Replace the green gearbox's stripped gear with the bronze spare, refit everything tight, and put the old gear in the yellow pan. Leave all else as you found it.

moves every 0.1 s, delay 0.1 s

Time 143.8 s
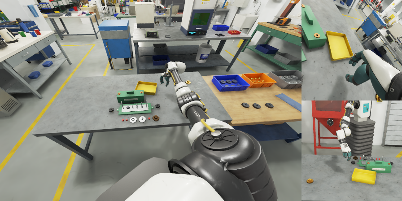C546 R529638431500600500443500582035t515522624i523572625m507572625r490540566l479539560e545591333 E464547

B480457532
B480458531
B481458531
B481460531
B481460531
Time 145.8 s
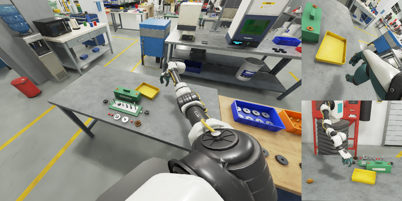C547 R529638431500600500443500582035t515522624i523572625m507572625r490540566l479539560e544591333 E464547

B489480516
B491482514
B492483512
B493485511
B494486510
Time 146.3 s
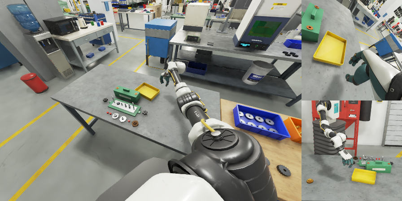C547 R529638431500600500443500582035t515522624i523572625m507572625r490540566l479539560e544591332 E464547

B494488509
B495490508
B496493506
B497495504
B498496503
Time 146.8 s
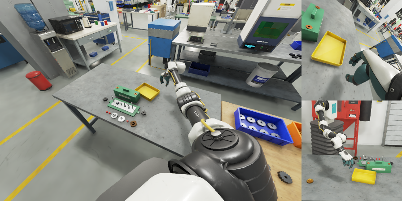C547 R529638431500600500443500582035t515522624i523572625m507572625r490540566l479539560e543591332 E464547

hold
hold
hold
hold
hold
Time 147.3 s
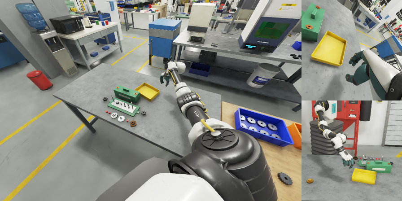C547 R529638431500600500443500582035t515522624i523572625m507572625r490540566l479539560e544591332 E464547

hold
R501498497
R506500495500502500500
R514502493500505500500
R528507488500510500500
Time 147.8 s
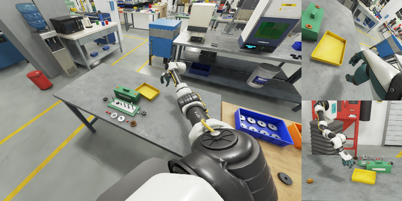C547 R532639430500600500445500584035t515522624i523572625m507572625r490540566l479539560e546593330 E464547

R540510484500514500500
R547513481500516500500
R549513481501517500500
R549514481500517500500
R548513481500517500500
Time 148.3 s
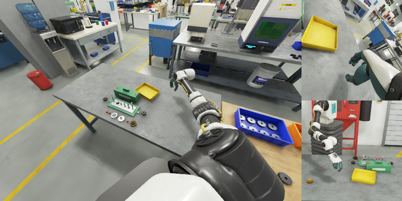C546 R553646422500600500469500595035t515522624i523572625m507572625r490540566l479539560e567598319 E464547

R548513481500517500500
R549514482500517500500
R549514482500517500500
R549514481500518500500
R548514481500518500500
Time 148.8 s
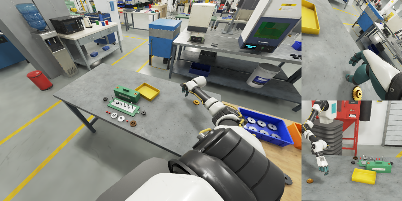C546 R578654413500600500499500600035t515522624i523572625m507572625r490540566l479539560e584593309 E464547

R548514481500517500500
R547513482500517499500
R545512483500516499500
R534509486500512500500
R523505490500508500500
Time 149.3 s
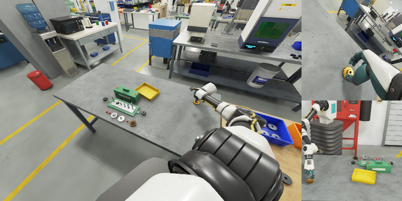C546 R600661405500600500526500597035t515522624i523572625m507572625r490540566l479539560e591588304 E464547

R510501495
R503500497500502499500
hold
hold
hold
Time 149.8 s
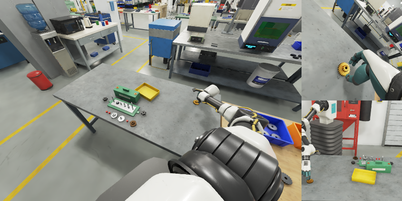C546 R603662404500600500529500596035t515522624i523572625m507572625r490540566l479539560e592588303 E464547

hold
hold
R498498499
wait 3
R497499501
R495501503
R495505503
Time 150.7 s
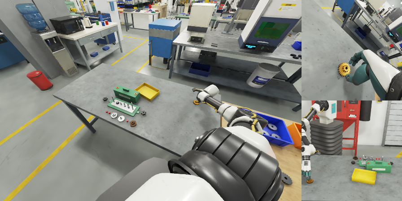C546 R603663405500600500529500596035t515522624i523572625m507572625r490540566l479539560e590590304 E464547

R496509501
R497510500
R498508499
R499503499500500500500
hold
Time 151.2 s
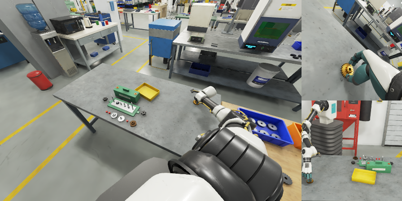C546 R602667406500600500529500596035t515522624i523572625m507572625r490540566l479539560e585595305 E464547

hold
R499498498
hold
Rt500504500i500495500m500495500
hold
Rt500504500i500495500
Rt500504500i500495500m500495500
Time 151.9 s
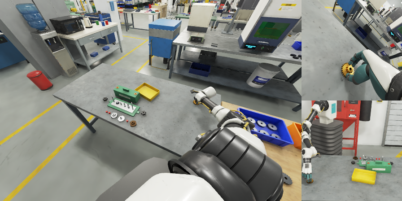C546 R602668406500600500529500596027t515525624i523567625m507567625r490540566l479539560e585595305 E464547

Ri500495500m500495500
Rt500503500i500495500m500495500
Rt501500500i500499500m499500500
Rt501506499i500497499m499498499r500500499l500500499
Rt501512497i499495498m500496498r500500497l500500497
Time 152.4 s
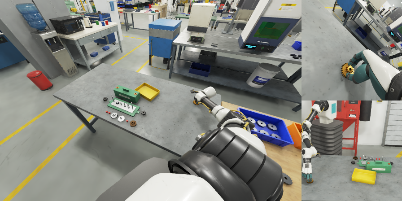C546 R602668406500600500529500596023t515526624i524564626m506564625r490540566l479539560e585595305 E464547

Rt501515496i499493498m500494498
Rr500500497l501500497
Ri499492498m500493498r500500497l501501497
hold
Rr500500497l500500498
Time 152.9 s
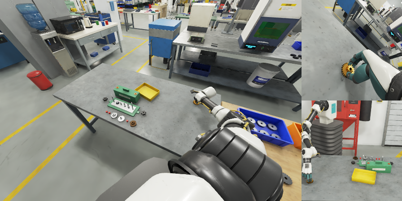C546 R602668406500600500529500596019t515529624i524563625m507563625r490540561l479540555e585595305 E464547

Rr500500497l500500498
R498496498
R499490498r500501498l500501498
R497481499
R487473498500499500500
R474470496500498500500t501513496r499501499l500501499
